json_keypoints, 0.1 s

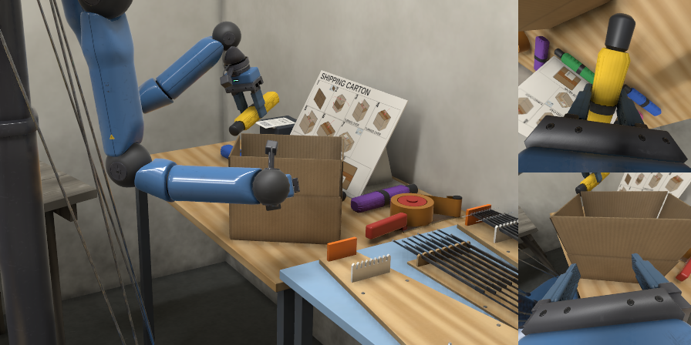R 419 -249 156, 32 87 -39, 95 -28 15, 94. L 520 144 226, 32 -3 -95, -58 79 -22, 45. Base. Camera -194 -1857 821, 32 88 -34, 94 -34 0
{"right": {"points": [380.5, -352.4, 202.9, 364.5, -232.5, 148.1, 472.6, -264.6, 164.8]}, "left": {"points": [482.0, 148.4, 339.7, 501.3, 170.0, 218.7, 539.0, 118.6, 233.2]}, "base": [0.0, 0.0, 0.000]}

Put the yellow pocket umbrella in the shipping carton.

{"right": {"points": [380.2, -352.6, 203.0, 364.3, -232.6, 148.2, 472.4, -264.8, 164.9]}, "left": {"points": [489.1, 108.1, 370.6, 523.6, 123.0, 253.3, 544.7, 73.4, 266.3]}, "base": [0.1, 0.1, 0.000]}
